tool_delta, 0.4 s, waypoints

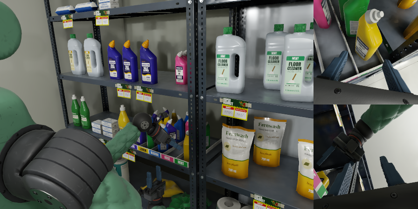R -50 643 1052, 0 -100 0, -63 0 -77, 55. L 61 544 1124, 71 66 23, 30 0 -95, 69. Base. Camera 642, -2 29 96, 100 6 0

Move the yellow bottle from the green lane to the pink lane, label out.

R500500500 L545500561500511500500 B500500500
